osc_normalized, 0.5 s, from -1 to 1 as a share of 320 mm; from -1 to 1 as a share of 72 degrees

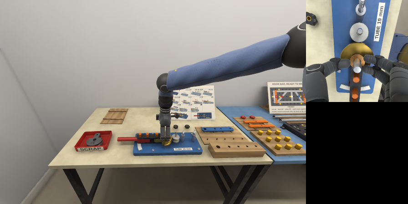R 695 101 76, 0 0 -100, -96 -28 0, 31, tips 0 -28 158, 15 26 160, -15 24 160. Base. Camera 145 21 585, 86 23 -44, 26 -97 0

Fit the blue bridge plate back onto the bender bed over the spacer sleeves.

[-0.002, 0.002, 0.097, 0.000, 0.000, 0.000, 0.37, 0.000, -0.027, 0.003, 0.000, 0.029, 0.004, 0.000, 0.033, 0.004, 0.000, 0.000, 0.000]
